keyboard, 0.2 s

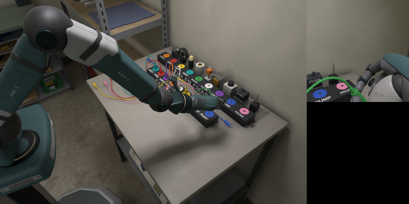R 178 574 567, 43 73 53, 89 -25 -38, 1, tips 17 35 106, 20 56 108, 6 46 62. Base. Camera 1537, -5 69 72, 100 8 0

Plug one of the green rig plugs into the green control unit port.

> a3 r2 w16 i8 e2 l1 x1
